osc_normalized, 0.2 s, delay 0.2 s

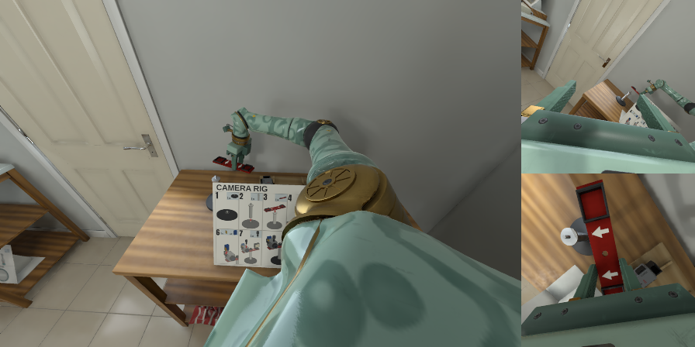R 447 -588 205, 19 1 -98, -3 -100 -1, 39. L 370 249 344, 68 -73 -7, -64 -64 43, 110. Base. Head -63 38. Camera 71 -77 647, 36 -70 -62, -89 -46 0

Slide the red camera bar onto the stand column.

[0.202, 0.083, -0.009, 0.002, -0.032, 0.246, 0.46, 0.000, 0.000, 0.000, 0.000, 0.000, 0.000, -1.00, 0.000, 0.000, 0.000, 0.000, 0.000]
